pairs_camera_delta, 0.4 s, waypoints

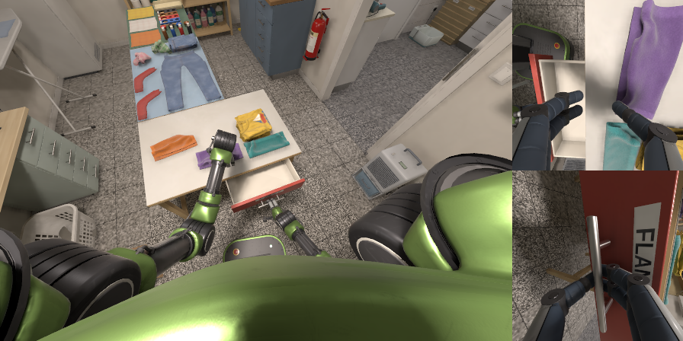R 80 183 986, -30 -45 84, -20 -83 -52, 0, tips 0 -3 143, 12 2 144, -12 2 144. L -137 -59 862, 0 48 88, -31 -83 46, 41, tips 0 29 145, 12 -28 147, -12 -28 147. Base. Head -9 63. Camera 1683, 0 -45 -89

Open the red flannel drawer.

R: position x=+11 y=+24 z=-15 rotation rx=-1.1 ry=+0.2 rz=-0.2 thumb thumb_x=+0 thumb_y=+20 thumb_z=-13 index index_x=+0 index_y=-14 index_z=-8 middle middle_x=+0 middle_y=-15 middle_z=-8 | L: position x=+0 y=+0 z=-1 rotation rx=-0.2 ry=+0.3 rz=-0.2 thumb thumb_x=+0 thumb_y=+0 thumb_z=+0 index index_x=+0 index_y=+0 index_z=+0 middle middle_x=+0 middle_y=+0 middle_z=+0 | base forward=+0 left=+0 turn_left=+0.0
